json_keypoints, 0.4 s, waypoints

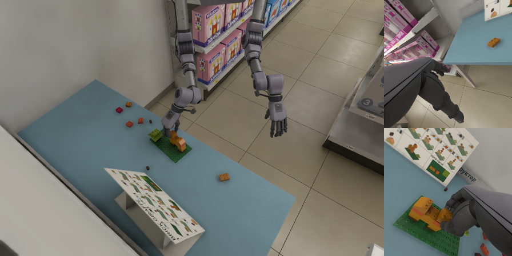R 543 -353 106, 1 -3 -100, 60 -80 3, 25, tips 15 26 124, 22 67 125, 5 67 125, -12 43 56, -28 40 50. L 621 140 163, 0 0 -100, -100 0 0, 96, tips 15 12 123, 26 -105 124, 5 -106 125, -16 -106 122, -40 -102 103. Base. Camera 1315 -316 1121, -61 5 -79, 14 99 -4
{"right": {"points": [541.8, -350.2, 225.6, 529.5, -335.1, 105.0, 556.9, -371.3, 106.3], "thumb": [14.6, 26.0, 123.9], "index": [22.2, 66.5, 124.9], "middle": [5.0, 66.5, 125.1], "ring": [-11.8, 42.8, 55.6], "little": [-27.8, 40.4, 50.5]}, "left": {"points": [621.3, 139.9, 282.7, 563.4, 140.0, 162.7, 679.4, 140.0, 162.7], "thumb": [15.0, 12.0, 123.1], "index": [25.9, -105.4, 124.4], "middle": [5.0, -106.2, 125.3], "ring": [-16.1, -106.3, 121.7], "little": [-39.7, -102.0, 103.2]}, "base": [0.0, 0.0, 0.000]}

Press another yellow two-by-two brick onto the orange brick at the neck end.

{"right": {"points": [540.8, -350.2, 219.1, 532.9, -341.1, 98.7, 551.5, -365.5, 99.5], "thumb": [18.7, 57.8, 111.9], "index": [21.2, 51.6, 120.0], "middle": [5.0, 51.6, 119.2], "ring": [-11.6, 42.1, 56.4], "little": [-27.5, 40.1, 50.7]}, "left": {"points": [621.3, 139.9, 282.5, 563.3, 139.9, 162.5, 679.3, 139.9, 162.5]}, "base": [0.1, 0.0, 0.000]}
